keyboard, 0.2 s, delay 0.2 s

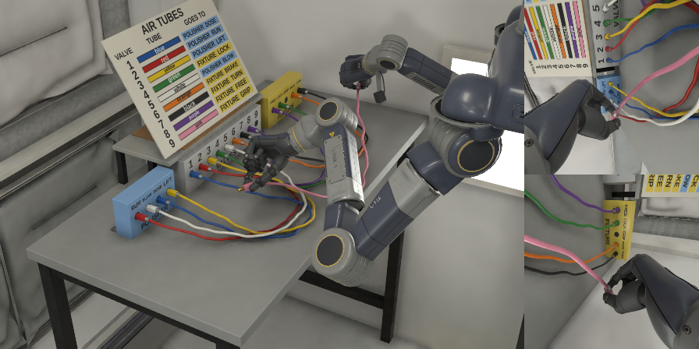R 254 810 1805, 28 66 70, -96 12 27, 0, tips 15 37 124, 16 59 125, 7 45 62, -10 43 56, -22 41 51. L -36 811 1304, -59 66 -47, 58 -7 -82, 1, tips 15 -36 124, 16 -58 126, 7 -45 63, -10 -43 56, -22 -42 51. Base. Camera 933, -1 52 86, 100 1 0

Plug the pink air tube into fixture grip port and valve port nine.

R> a24 r5 w10 k1 q8 x1 L> a1 r6 w49 e7 l1 x1
